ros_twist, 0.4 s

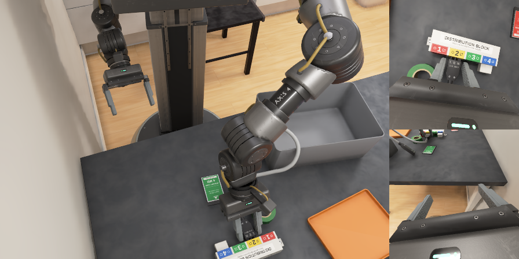R 231 -166 58, 84 21 -50, 34 -92 18, 110. L 640 103 23, 49 11 -86, 22 -98 0, 39. Base. Camera 873 -68 822, -57 8 -82, 13 99 1

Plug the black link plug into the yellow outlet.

right_twist: {linear: {x: 0.000, y: 0.000, z: 0.000}, angular: {x: 0.00, y: 0.00, z: 0.00}}
right_gripper: {position: 0.110}
left_twist: {linear: {x: -0.091, y: -0.018, z: -0.009}, angular: {x: 0.00, y: 0.00, z: -0.02}}
left_gripper: {position: 0.037}
cmd_vel: {linear: {x: 0.000, y: 0.000}, angular: {z: 0.000}}
